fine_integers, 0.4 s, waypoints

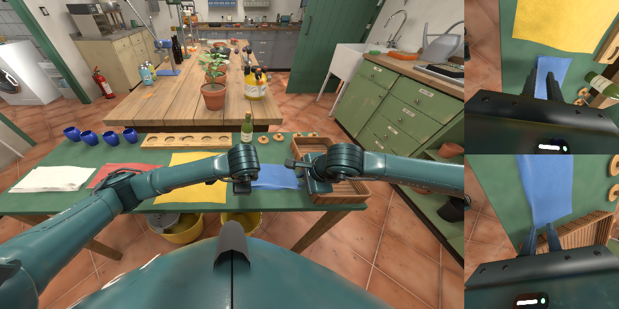R 418 -233 866, 41 1 -91, 91 2 41, 21. L 415 -26 864, 40 -1 -92, 92 2 40, 20. Base. Head 0 45. Camera 111 0 1296, 71 0 -71, 0 -100 0
41781,-23267,86570,19670,20180,4283,2050,41492,-2577,86438,19724,20082,4059,2018,0,0,0,-4,7846

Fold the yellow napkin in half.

42800,-21728,89236,20095,20608,3561,3272,42390,-935,89224,20264,20427,3415,3335,1,-6,0,21,7826
